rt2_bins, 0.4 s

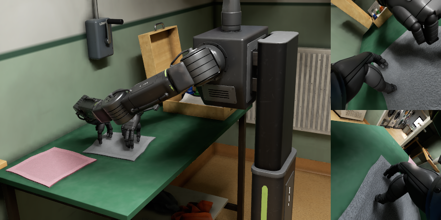R 459 14 845, 0 1 -100, -11 99 1, 56, tips 13 5 104, 20 73 106, 5 74 105, -8 33 56, -18 33 50. L 597 29 846, 0 -2 -100, -10 99 -2, 56, tips 12 -5 105, 20 -73 106, 5 -74 105, -9 -33 56, -18 -33 50. Base. Camera -433 1311 1532, 47 -82 -33, -87 -48 -4

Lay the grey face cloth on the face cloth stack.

0 128 128 125 130 129 126 77 128 128 128 128 128 128 128 128 128 128 128 128 128 128 128 129 128 125 128 128 128 77 128 128 128 128 128 128 128 128 128 128 128 128 128 128 128 128 128 128
